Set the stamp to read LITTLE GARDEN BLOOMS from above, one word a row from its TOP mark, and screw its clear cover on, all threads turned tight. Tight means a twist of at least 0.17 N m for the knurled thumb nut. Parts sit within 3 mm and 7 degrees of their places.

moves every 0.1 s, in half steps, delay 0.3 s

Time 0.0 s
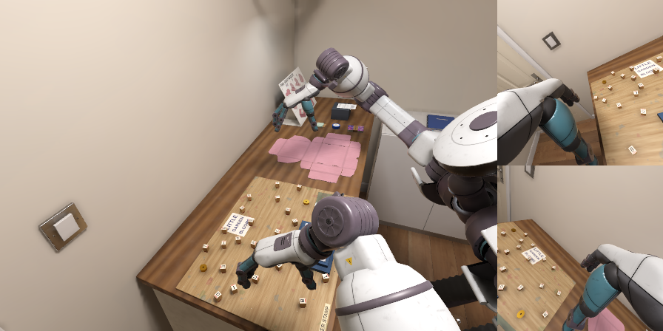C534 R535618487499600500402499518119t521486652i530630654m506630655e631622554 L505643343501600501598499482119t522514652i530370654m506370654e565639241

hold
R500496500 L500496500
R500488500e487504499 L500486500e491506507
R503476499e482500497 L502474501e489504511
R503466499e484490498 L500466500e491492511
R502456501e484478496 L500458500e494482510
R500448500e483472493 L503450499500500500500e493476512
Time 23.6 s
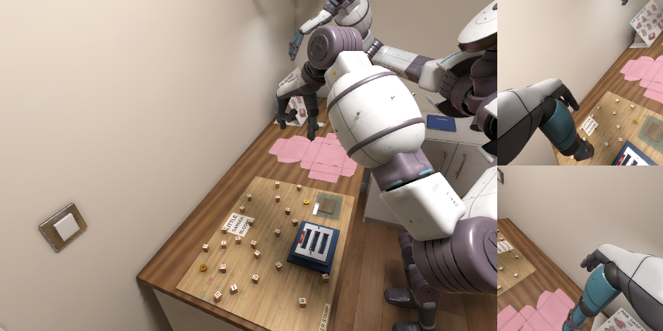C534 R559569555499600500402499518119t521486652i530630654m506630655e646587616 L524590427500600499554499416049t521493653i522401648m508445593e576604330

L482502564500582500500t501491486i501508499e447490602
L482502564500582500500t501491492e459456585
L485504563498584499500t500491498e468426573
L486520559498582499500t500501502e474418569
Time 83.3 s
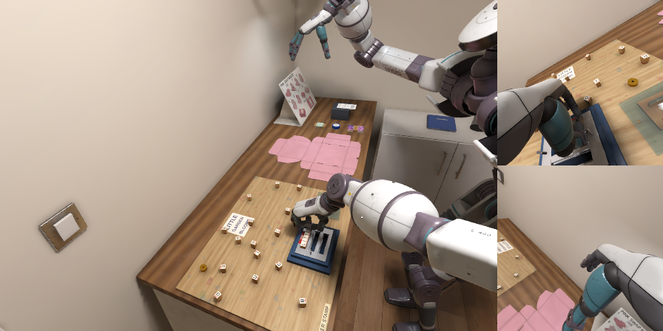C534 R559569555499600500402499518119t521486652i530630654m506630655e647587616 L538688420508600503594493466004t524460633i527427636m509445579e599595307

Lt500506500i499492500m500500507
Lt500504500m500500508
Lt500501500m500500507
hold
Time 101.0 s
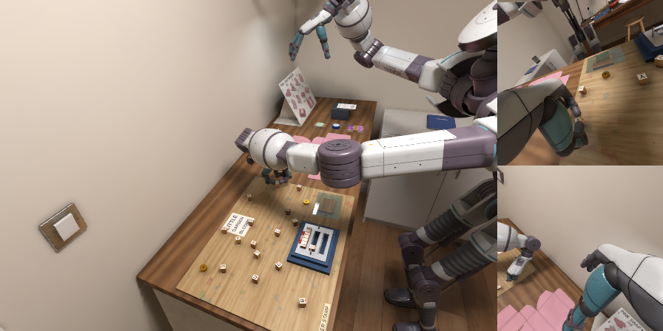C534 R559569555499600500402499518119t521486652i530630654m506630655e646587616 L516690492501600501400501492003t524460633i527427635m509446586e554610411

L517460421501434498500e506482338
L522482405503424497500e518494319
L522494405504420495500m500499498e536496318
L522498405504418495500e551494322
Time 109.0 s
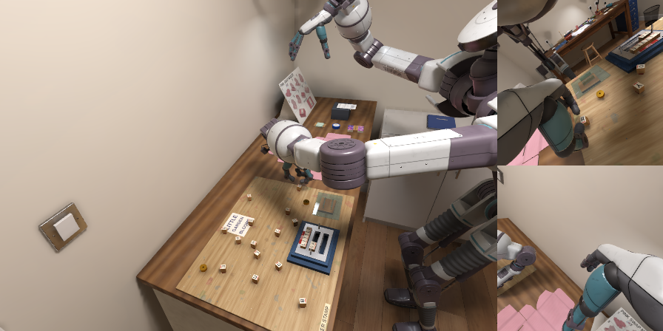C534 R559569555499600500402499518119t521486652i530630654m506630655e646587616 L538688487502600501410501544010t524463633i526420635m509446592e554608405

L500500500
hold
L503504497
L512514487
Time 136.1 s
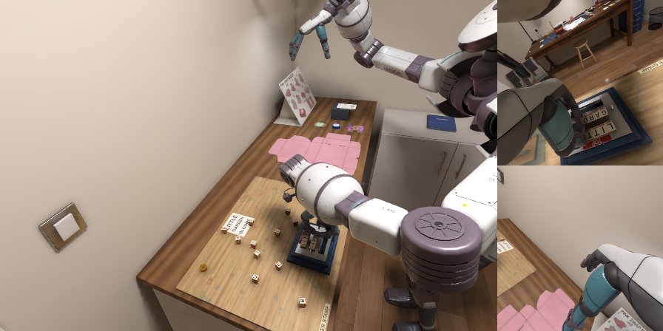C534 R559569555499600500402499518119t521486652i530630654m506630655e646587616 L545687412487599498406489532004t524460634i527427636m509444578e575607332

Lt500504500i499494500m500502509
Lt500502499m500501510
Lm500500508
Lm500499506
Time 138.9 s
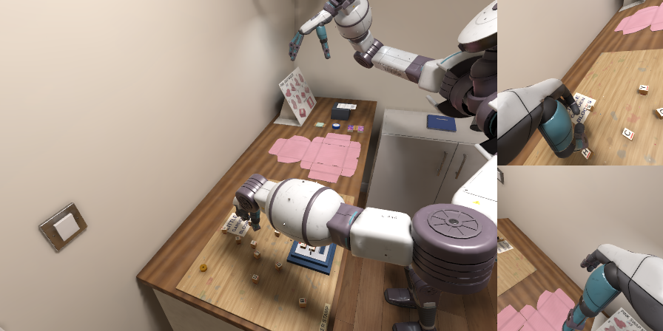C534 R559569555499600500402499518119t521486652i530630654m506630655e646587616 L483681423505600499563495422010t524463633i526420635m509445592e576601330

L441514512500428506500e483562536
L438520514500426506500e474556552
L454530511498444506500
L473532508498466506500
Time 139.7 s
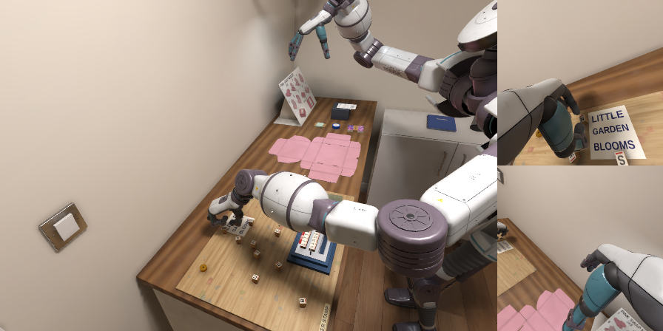C534 R559569555499600500402499518119t521486652i530630654m506630655e646587616 L464688427502600502600499491010t524463633i526420635m509445592e569613344

L490510504
L479520509497500501500
L484522507
L495516502
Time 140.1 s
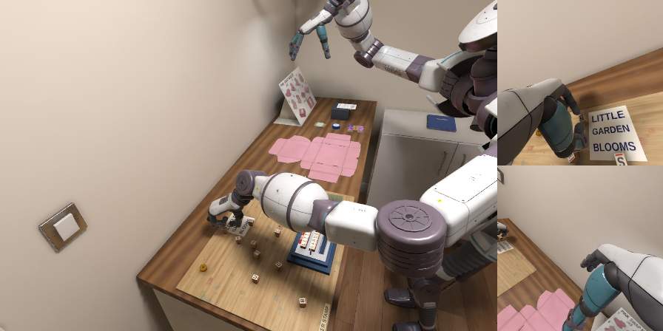C534 R559569555499600500402499518119t521486652i530630654m506630655e647587616 L463689427501600502600499491010t524463633i526420635m509445592e569613344

hold
L501502498
L500500500
hold
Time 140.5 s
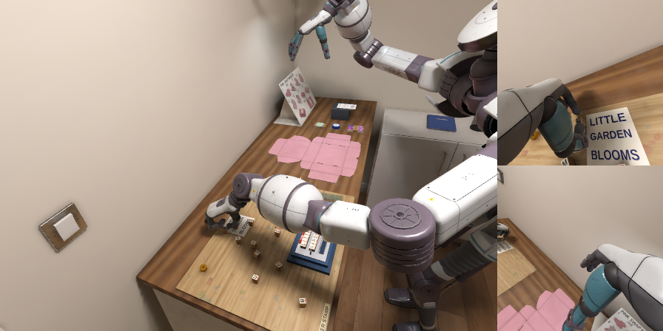C534 R559569555499600500402499518119t521486652i530630654m506630655e646587616 L461692428501600500600500492010t524463633i526420635m509445592e568615347

hold
hold
Lt500497500i500503500
Lt500495500i500505500
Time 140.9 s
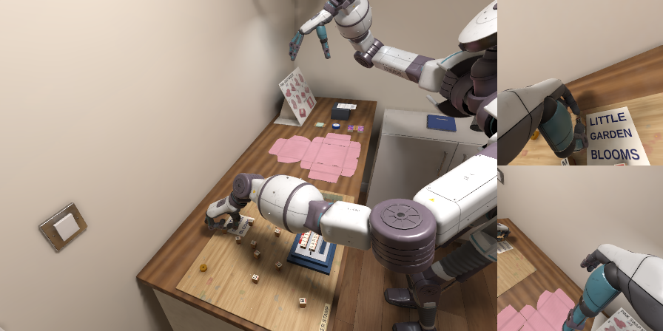C534 R559569555499600500402499518119t521486652i530630654m506630655e647587616 L461692428500600500600500492010t524463633i526420635m509445592e568615347

hold
Li500505500
Lt500498500i500505500
Lt500498500
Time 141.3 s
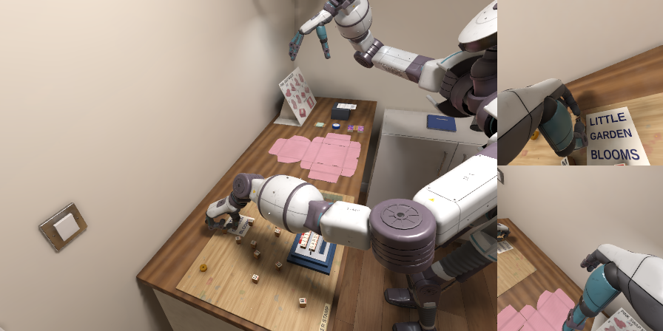C534 R559569555499600500402499518119t521486652i530630654m506630655e647587616 L461692428500600500600500492004t524459633i526424635m509445592e568615347

Lt500500499i500501499
Lt501497497i501503497m500500497
Lt501495496i501505496m500501496
Lt501494497i501505497
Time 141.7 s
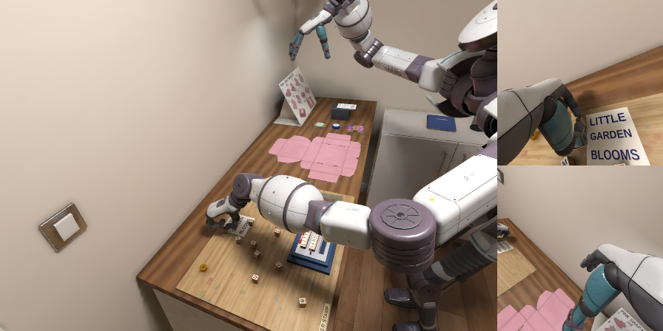C534 R559569555499600500402499518119t521486652i530630654m506630655e647587616 L461692428500600500600500492003t524459634i527427636m509445592e568615347

L500492500t501493498i501507498m500500496
L500474500m500500496
L507454499500508500500m500500496
L519436497501520498500m500500496e510464470
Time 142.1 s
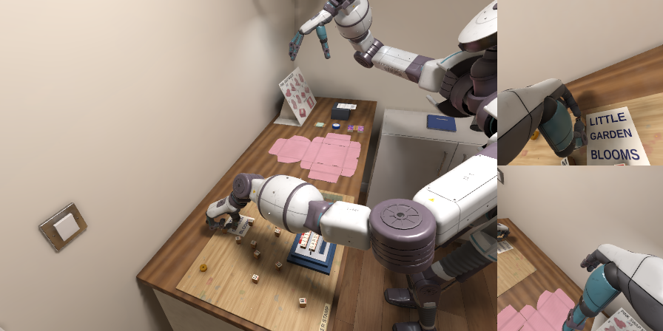C534 R559569555499600500402499518119t521486652i530630654m506630655e647587616 L461692428500600500600500492003t524460633i527427635m509446588e568615347

L535436495501538498500e518462456
L551454491500558496500m500500496e526466446
L563476489500572494500e528476449
L563488489500576494500m500499497e526490457
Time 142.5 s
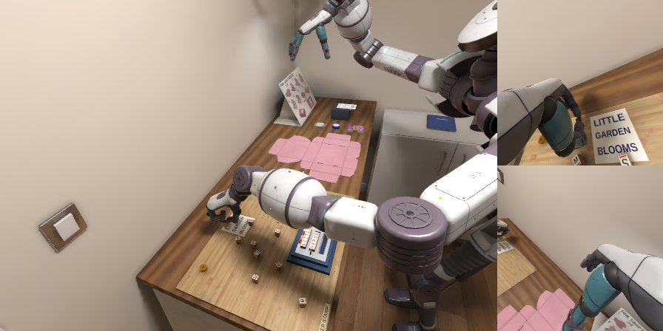C534 R559569555499600500402499518119t521486652i530630654m506630655e646587616 L465680428501600500597499476003t524460633i527427636m509446583e570608341

L562494491500576494500e524504467
L564500492500576494500e517514479
L566500492499576493500e511516489
L570502492499580493500e506518496
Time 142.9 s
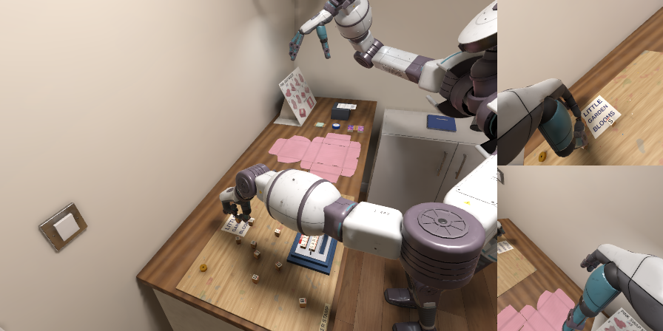C534 R559569554499600500402499518119t521486652i530630654m506630655e646587616 L479676426503600498571496429003t524460633i527427636m509445579e576606331

L573502491499582493500e498518504
L573502491496584494500e494514510
L573502491496586494500e489508517
L574500489495586496500e488504519
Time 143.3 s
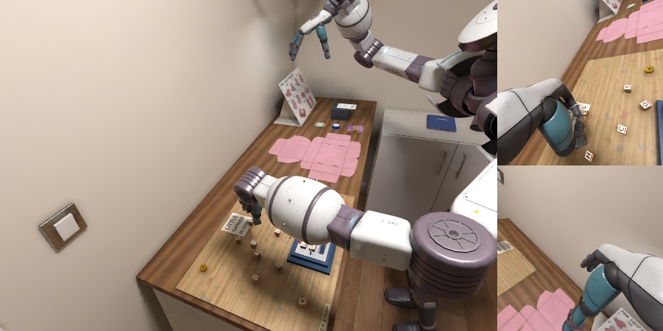C534 R559569555499600500402499518119t521486652i530630654m506630655e646587616 L494676424503600494520494402003t524460633i527427636m509445579e578609329

L574500489495584496500e488502519
L575500492493584495500e488500519
L575502490493584497500e486498518
L574500489494584500500e488490514
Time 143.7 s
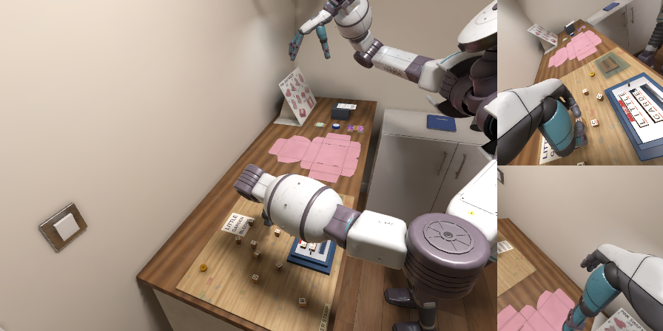C534 R559569555499600500402499518119t521486652i530630654m506630655e646587616 L509676421498600491458491410003t524460633i527427636m509445579e576610332

L575500490494584500500e488482513
L575500490494586500500e492484510
L574502487494586500500e495490507
L574508487494584500500e500496500
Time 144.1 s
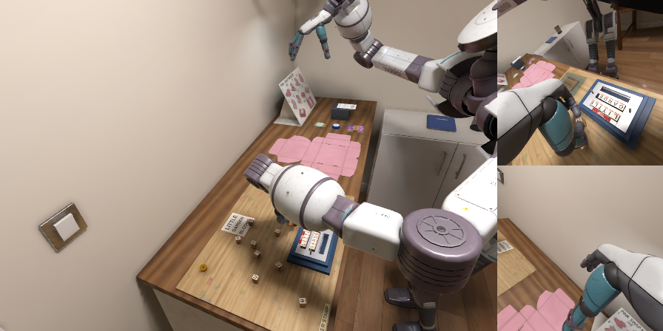C534 R559569555499600500402499518119t521486652i530630654m506630655e646587616 L526676419491599491413487452003t524460633i527427636m509445579e575608333

L574512487496582500500e501496498
L558518489496566500500
L537522494497542501500
L519518497498522499500
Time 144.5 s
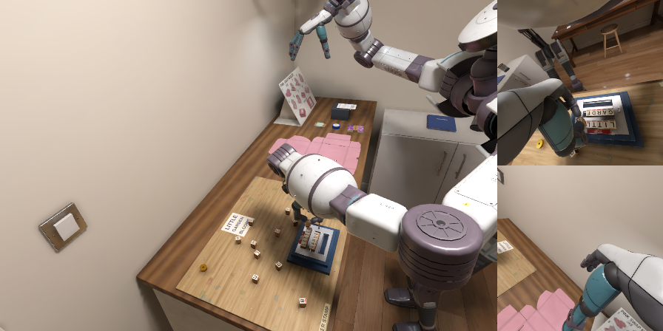C534 R559569555499600500402499518119t521486652i530630654m506630655e646587616 L542677417484599496402485513003t524460633i527427636m509445579e575606333

hold
hold
hold
L500506500503500497500
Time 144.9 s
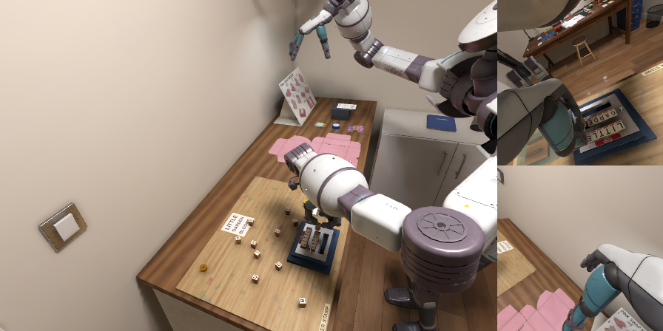C534 R559569555499600500402499518119t521486652i530630654m506630655e646587616 L547680416483599499407484534003t524460633i527427636m509445579e575607333

L499512502509500495500
L500516500
L499514497
L498514495
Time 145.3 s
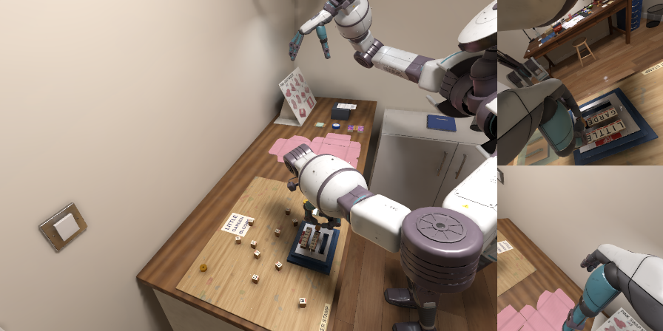C534 R559569555499600500402499518119t521486652i530630654m506630655e646587616 L547682417485599502407486533003t524460633i527427636m509445579e576608332

L498512495501500498500
L499510497
L500508500
L500508500
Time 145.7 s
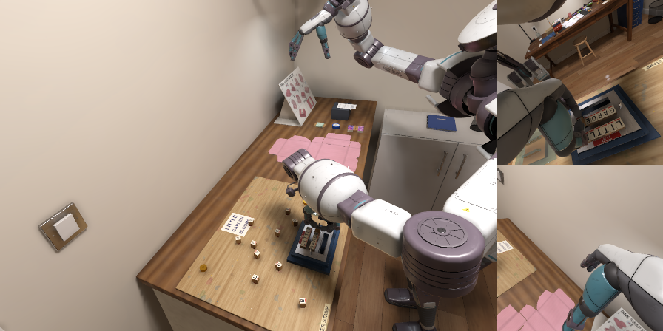C534 R559569555499600500402499518119t521486652i530630654m506630655e646587616 L546685416486599502407486533003t524460633i527427636m509445579e576610332

L500506500
L502502501499500497500
L502500501496500494500
L498500499496500488500
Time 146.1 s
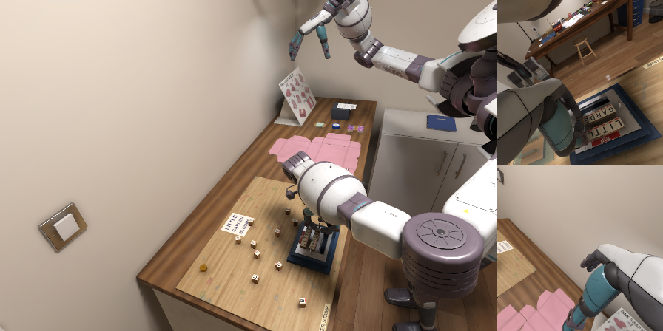C534 R559569555499600500402499518119t521486652i530630654m506630655e646587616 L546686416486599503407486533003t524460633i527427636m509445579e576611332

L497502501496500483500
L497504501498500488500
L499504497502500496500
L501504498504500502500
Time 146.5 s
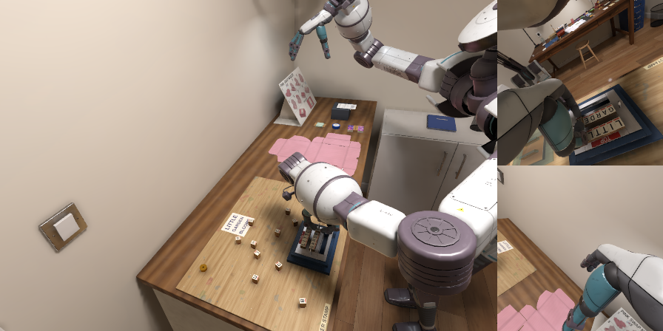C534 R559569555499600500402499518119t521486652i530630654m506630655e646587616 L547687416495600500406495533003t524460633i527427636m509445579e574612335

L502502501505500504500e503492493
L500502500
hold
L500500500
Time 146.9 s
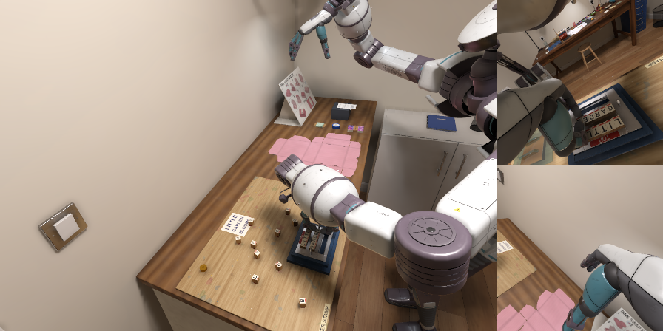C534 R559569555499600500402499518119t521486652i530630654m506630655e646587616 L546687416495600502406495533003t524460633i527427636m509445579e575611334

hold
hold
Lt500495498i501505497
Lt500498499i500502499
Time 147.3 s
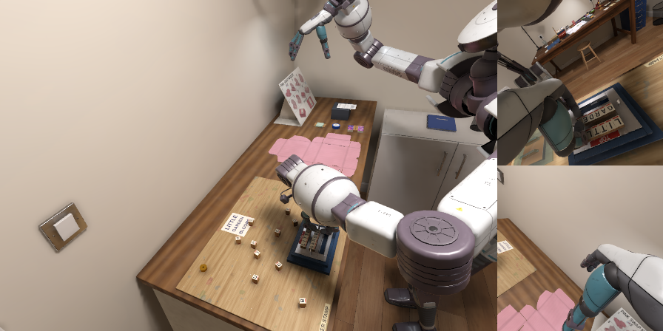C534 R559569555499600500402499518119t521486652i530630654m506630655e646587616 L546687416495600503406494533003t524460633i527427636m509445579e575611334

Lt500501500i500499500
hold
Lt500502500i500498500
Lt500503500i499496500m500501503
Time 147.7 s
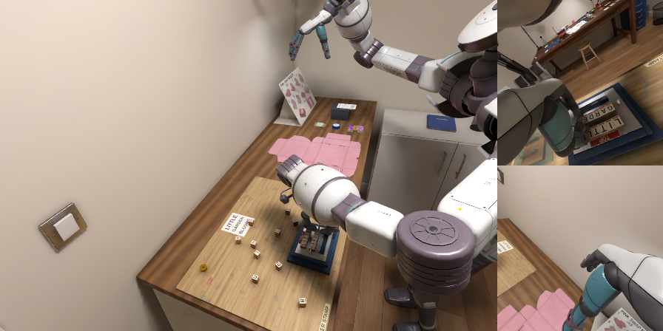C534 R559569555499600500402499518119t521486652i530630654m506630655e646587616 L546687416495600503406494533004t524460633i527427636m509445579e575611334

Lt500504500i499494500m500500507
Lt500502500m500502509
Lm500501509
Lt500499500m500500507
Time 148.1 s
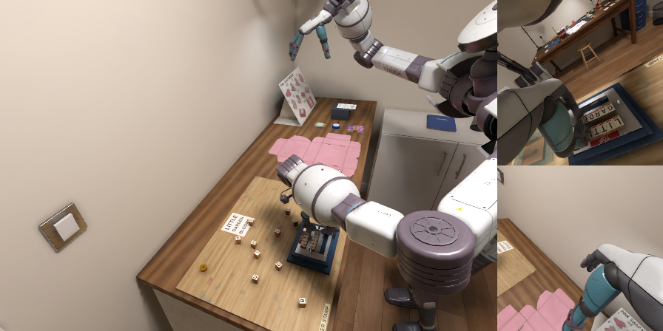C534 R559569555499600500402499518119t521486652i530630654m506630655e646587616 L546687416495600503406494533008t524463633i526423636m509445582e575611334

Li500500499
L503498499
L503494499
L503480499
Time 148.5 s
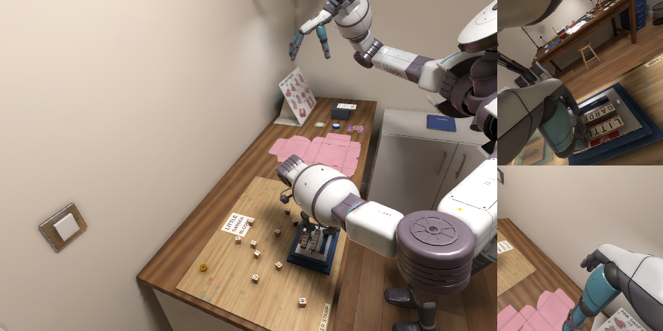C534 R559569555499600500402499518119t521486652i530630654m506630655e646587616 L546687416495600503406494533010t524463633i526420636m509446592e575611334

L500468496500494500500
L493470480500464500500
L485480462500434500500e536490450
L482490449500420500500e547488439
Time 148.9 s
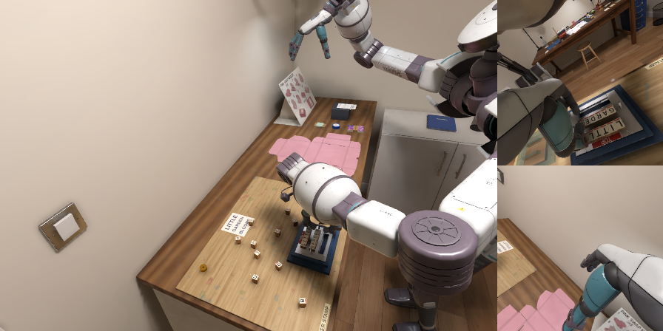C534 R559569555499600500402499518119t521486652i530630654m506630655e646587616 L547683415495600503405494531009t524463633i526421635m509446592e575610333

L483496447501416498500
L484500450501416498500
L482502449503416499500
L481500451503416499500e570490434
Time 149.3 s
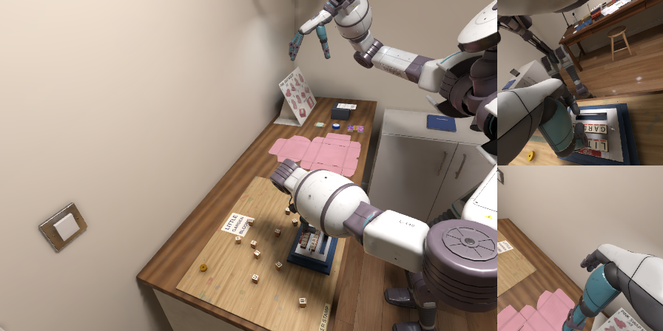C534 R559569554499600500402499518119t521486652i530630654m506630655e646587616 L543680406495600499403495477009t524463633i526421635m509446592e585608321

L484500450503416499500e574484435
L482500449502416501500e578484437
L482502449504416502500e581486440
L482502449504416502500e584484444
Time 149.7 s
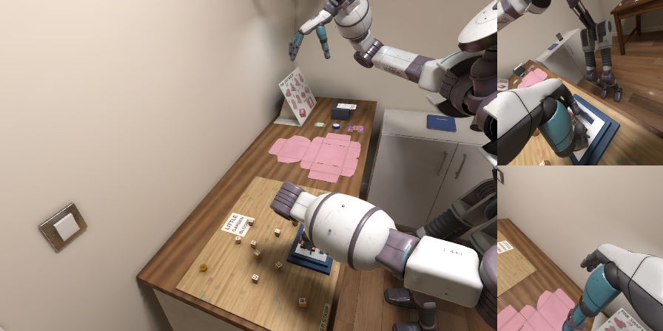C534 R559569555499600500402499518119t521486652i530630654m506630655e647587616 L540680395498600496435496424009t524463633i526420635m509446592e599606307

L482500449504416502500
L484500450502416501500
L484500450501416503500
L482500449503416503500
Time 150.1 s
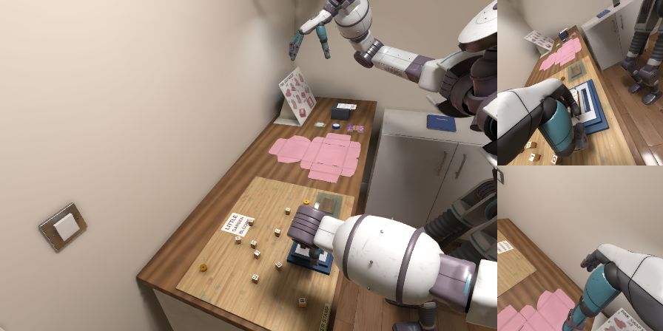C534 R559569555499600500402499518119t521486652i530630654m506630655e647587616 L536680384501600496493496400009t524463633i526420635m509446592e616603296

L482500449503418503500
L482502454503422503500
L485502457501428503500
L486502460500430504500
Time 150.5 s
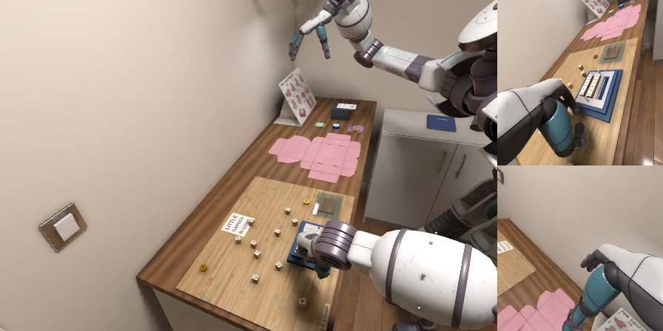C534 R559569555499600500402499518119t521486652i530630654m506630655e647587616 L532680374503600498552497415009t524463633i526420635m509446592e631600289

L484502459500432504500
L486506460500432504500
L484512459498430504500
L484518459498430504500
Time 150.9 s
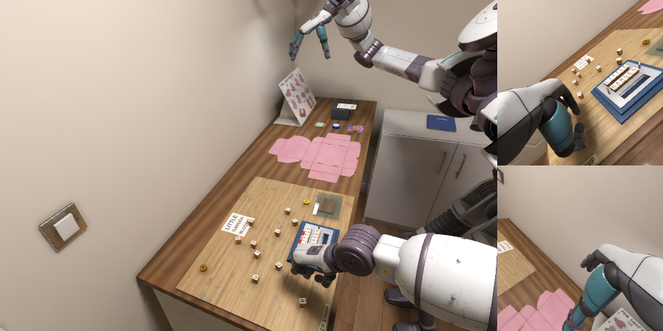C534 R559569555499600500402499518119t521486652i530630654m506630655e646587616 L529681365502600500588498453009t524463633i526420635m509446592e638598286

L487526469499444502500
L491532479499464502500
L496526490497482501500
hold
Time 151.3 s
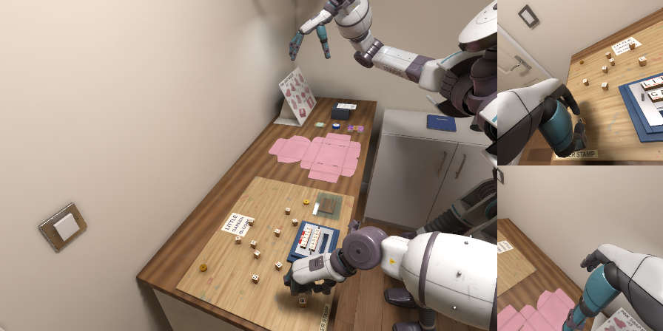C534 R559569555499600500402499518119t521486652i530630654m506630655e646587616 L526684357501600502600499499009t524463633i526420635m509446592e638599286

hold
hold
L500500500
Lt500501500
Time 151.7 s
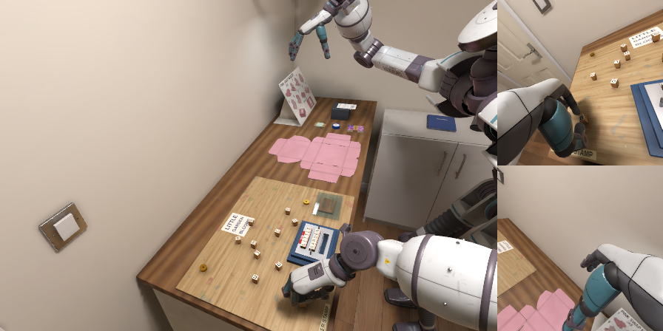C534 R559569555499600500402499518119t521486652i530630654m506630655e646587616 L526687355501600501600499507009t524463633i526420635m509446592e637600287

L490508503
L479518504
L482522506
L493518501e488498504
L500510500
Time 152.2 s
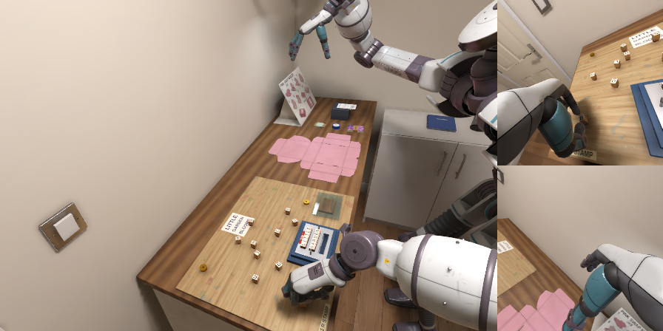C534 R559569555499600500402499518119t521486652i530630654m506630655e647587616 L524689356501600501600499507010t524463633i526420635m509446592e634601287

hold
hold
hold
Lt500499500i500501500
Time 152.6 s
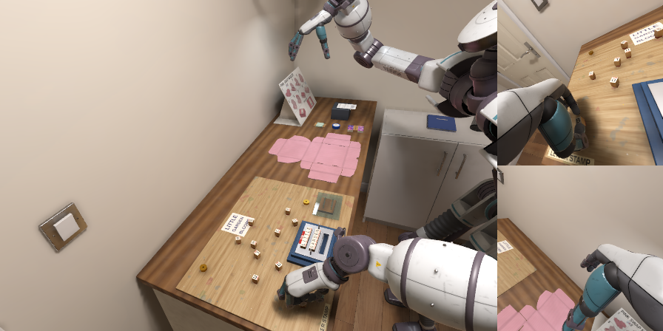C534 R559569555499600500402499518119t521486652i530630654m506630655e646587616 L523692356501600501600499507010t524464633i526420635m509446592e633601288

Lt500495500i500504500
Li500505500
hold
Lt500497500i500505500
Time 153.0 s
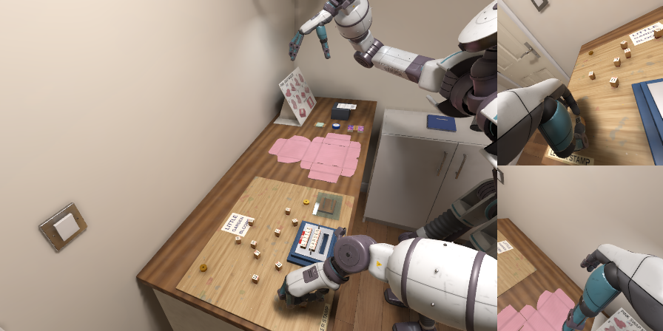C534 R559569555499600500402499518119t521486652i530630654m506630655e647587616 L523692356501600501600499507008t524462633i526422635m509446592e633601288

Li500505500
Lt500502500i500501500
Lt501500498i501502498
Lt501496497i501504497m500500496
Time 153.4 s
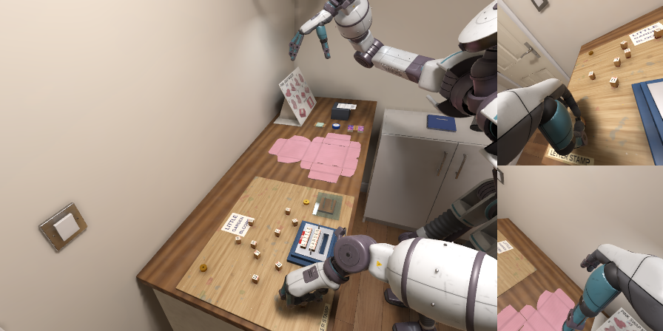C534 R559569555499600500402499518119t521486652i530630654m506630655e647587616 L523692356501600501600499507003t524459634i527426636m509446592e633601288

Lt501496498i501503498
L500498500t500494498i500505498m500500496
L500486500i501505498m500500496
L500468500t501493498i501506498m500500496
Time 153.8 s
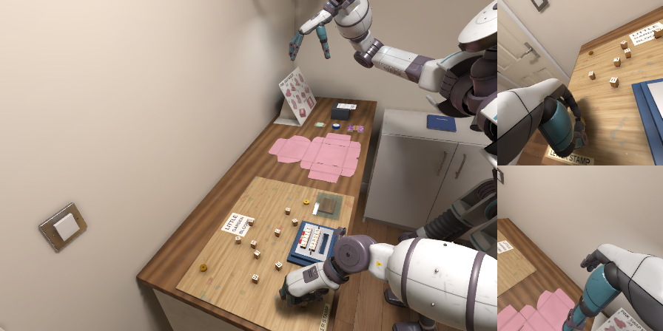C534 R559569555499600500402499518119t521486652i530630654m506630655e646587616 L523692356501600501600499507003t524460633i527427635m509445589e633601288

L502446505499502502500t501492497i501507497m500500496
L507430514499504502500m500500496
L526438543501514503500
L546462577500524504500m500500496
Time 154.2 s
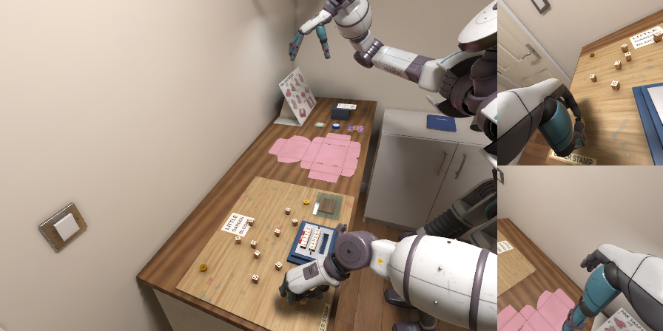C534 R559569555499600500402499518119t521486652i530630654m506630655e646587616 L523685356500600500600500506003t524459633i527427635m509445585e634599287

L558484602500530506500
L562496612500532506500
L563504615501534507500m500499498
L560506611504534506500
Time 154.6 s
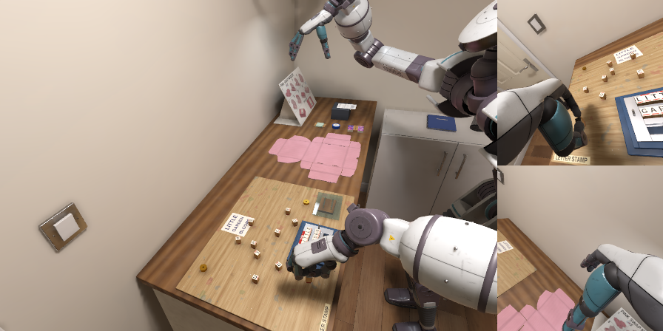C534 R559569555499600500402499518119t521486652i530630654m506630655e647587616 L531676371496600500600504491003t524459633i527427635m509445580e636598287

L546516582503526503500
L526526547501514503500
L511522520502506501500
L502510505
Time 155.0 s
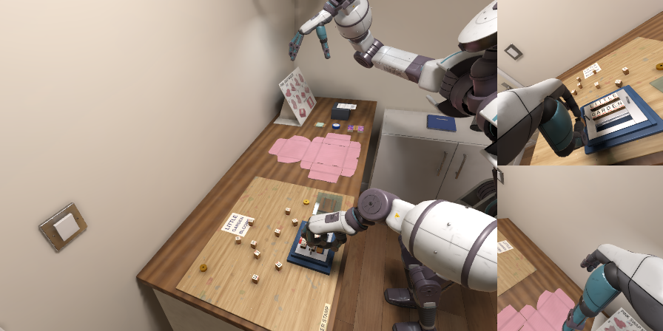C534 R559569555499600500402499518119t521486652i530630654m506630655e646587616 L543677394492600502594509468003t524459633i527427635m509444579e632601288

Le498492499
hold
hold
L500506500501500498500
